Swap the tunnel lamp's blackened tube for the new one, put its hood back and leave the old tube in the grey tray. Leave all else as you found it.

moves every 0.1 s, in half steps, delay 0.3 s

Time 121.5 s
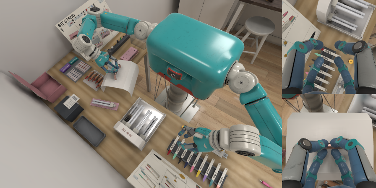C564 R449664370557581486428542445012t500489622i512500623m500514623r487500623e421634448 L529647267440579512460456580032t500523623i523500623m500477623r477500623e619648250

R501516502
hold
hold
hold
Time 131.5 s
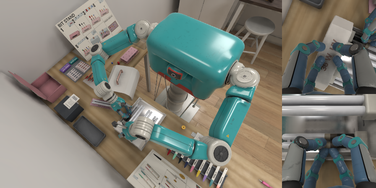C564 R463698315552575460414546477011t500485621i517500622m500509622r491500622e419664406 L465676281452587510456466583024t500518623i518500623m500480623r481500623e556653259

R506498508t500513493i476500485m501478484r522500484
Rt500512494i477500486m501479485r522500485 Lm500474506
Rm501480486r521500486
Rm501480486r521500485 Lr470500506
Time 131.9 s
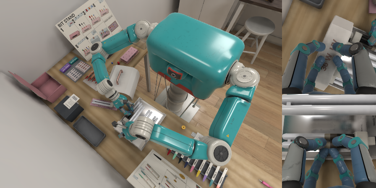C564 R465697318552575459414546477011t500484621i517500622m500509622r491500622e419664409 L465677281452587510456466583024t500518623i518500623m500480623r481500623e556653259

Rm501480486 Lm500475506
R497492500t500510495i479500488m501481487r520500487 L504528499m500475505r471500505
R497478502t500509495i481500489m501483488r518500488 L506514498r471500505
R494462505t500508496i482500490m502484489r517500489 L508488497m500476505
R490448507i483500491m502485490r516500490 L514456495m500479504r475500504
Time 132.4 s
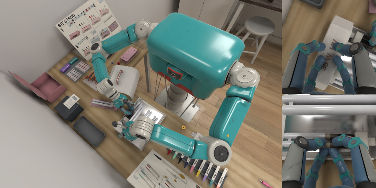C564 R465697318552575459414546477011t500484621i517500622m500509622r491500623e419664409 L465676281452587510456466583024t500518623i518500623m500481624r481500624e556653259

R474448499500510500500t500507497m502485491 L530434493500500500500m500490501r485500501
R451458487501526502500m502486491r515500491 L554424492501500504500m500513497r516500497
R433474473505544504500m502486491 L582440487500498507500m500521495r525500495
R413486460506560505500t500508496i484500492m500485490r516500490 L603460481503498510500m500520495r524500495
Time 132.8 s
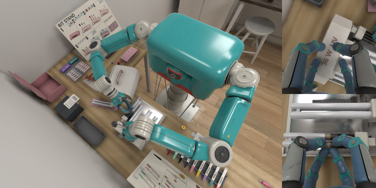C564 R463689319551575459414547478011t500484621i517500622m500509622r491500623e417659410 L467670280454588511455467583045t500518623i518500623m500459629r456500629e557648257

R416494460506566505500i485500492m500486491r515500490 L613470479506498511500m500513496r514500496e607518466
R420492462506568505500 L619472479504498512500e615518475
R424494464508568504500t500509496i483500492m500484490r517500489 L615474480503498510500e619512482
R427494465510568503500t500511495i481500490m500482488r519500487 L606474482502498509500e610506491
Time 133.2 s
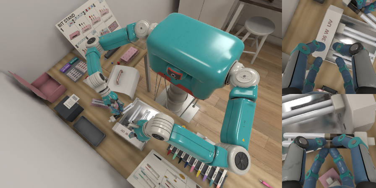C564 R446684312532578447411545512012t500484621i517500622m500509622r491500623e416653410 L485658277448585511456463582026t500518623i518500623m500478625r478500625e576648249

R425494463510568500500t500512493i479500488m500480486r521500485 L582480487502498506500e586502499
R423492463510568500500 L556486491502500503500
R419492461507568500500 L529492496
R414492457507568500500t500511494r521500486
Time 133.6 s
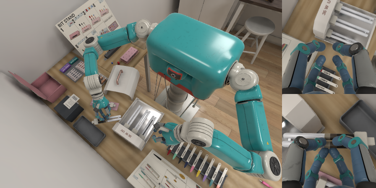C564 R429683304502582443428541557011t500485621i517500622m500509622r491500622e416650403 L509653273441580511458458580022t500518623i518500623m500482624r482500623e600649247

R419506461508558497500
R433526467506542498500
R457536479503524500500 L501498502
R481534491500510500500
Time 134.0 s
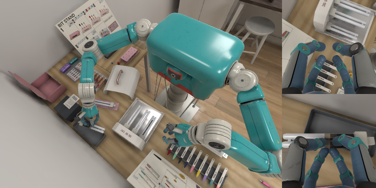C564 R410682295477586454466537586011t500485621i517500622m500509622r491500622e419647389 L514652272441580512458457580022t500518623i518500623m500482623r482500623e604649247

R497522500t500509496i483500491m500483489r518500489
Rt500507497i486500493m500486492r515500491
R503500500
hold
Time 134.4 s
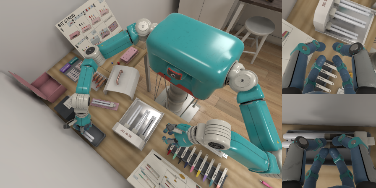C564 R401689292471587460481535592011t500485621i517500622m500509622r491500622e421649385 L514652272441580512458457580022t500518623i518500623m500482623r482500623e604649247

hold
hold
R502496503
R505494504
hold
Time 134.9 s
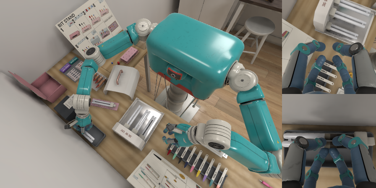C564 R402690291471587460480535591012t500484621i517500622m500509622r491500623e421650385 L514652272441580512458457580022t500518623i518500623m500482623r482500623e604649247

hold
hold
R502512503495500504500
R502528503493500508500
R501536504495502506500
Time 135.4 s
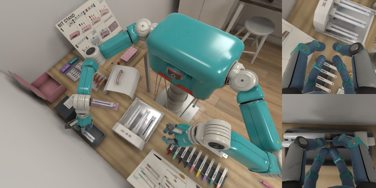C564 R402690292471587460480535591012t500484621i517500622m500509622r491500623e421649385 L514652272441580512458457580022t500518623i518500623m500482623r482500623e604649247

R501534502495502504500
R501530502
R501524502
R501512502
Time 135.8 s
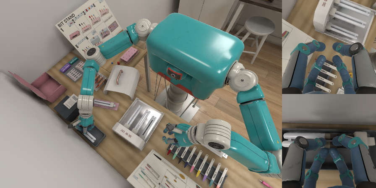C564 R402696292468584457480538590012t500484621i517500622m500509622r491500623e421654387 L514652272441580512458457580022t500518623i518500623m500482623r482500623e604649247

hold
R501498502
hold
hold
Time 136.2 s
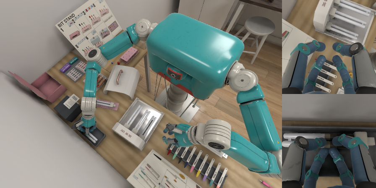C564 R402701292467584456479539590012t500484621i517500622m500509622r491500623e422656388 L514652272441580512458457580022t500518623i518500623m500482623r482500623e604649247

R501498502
R501500502
R501502502
R501504502
R501504502
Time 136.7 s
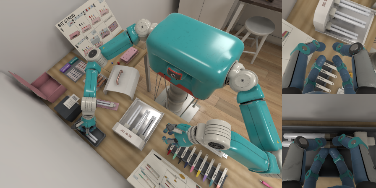C564 R402701292467584456479539590012t500484621i517500622m500509622r491500623e422656388 L514652272441580512458457580022t500518623i518500623m500482623r482500623e604649247

R501496502t500510495i483500491m499483489r518500488
hold
Rm499483489
Rm499483489
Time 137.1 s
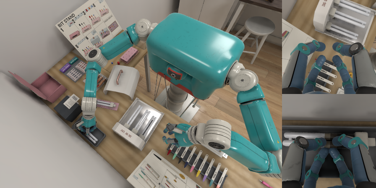C564 R402702292467584456480539590012t500484622i517500622m500509623r491500623e422656388 L514652272441580512458457580022t500518623i518500623m500482623r482500623e604649247

hold
hold
Rt500506497i490500495m500489494r511500493
Rt500501499i498500499m500498499r502500499
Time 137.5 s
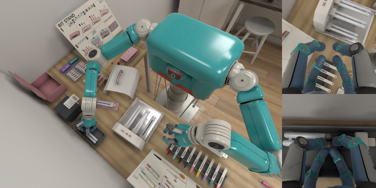C564 R402702292467584456480539590012t500484622i517500622m500509622r491500623e422656388 L514652272441580512458457580022t500518623i518500623m500482623r482500623e604649247

Rt500499500i501500500m500501500r499500500
Rt500497500i503500500m500503500r497500500
Rt500496500i504500500m500504500r496500500
Rt500494500i505500500m500508500r491500500
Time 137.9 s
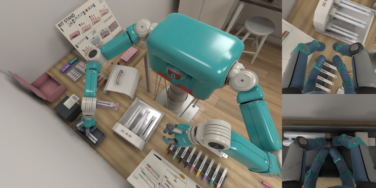C564 R402702292467584456480539590012t500484621i518500623m500510623r491500623e422656388 L514652272441580512458457580022t500518623i518500623m500482623r482500623e604649247

Rt500497501i503500500m500513500r486500500
Rt500498501m500514500r485500500
Ri501500501m500512501r486500501
Rt500499501m500505501r490500501
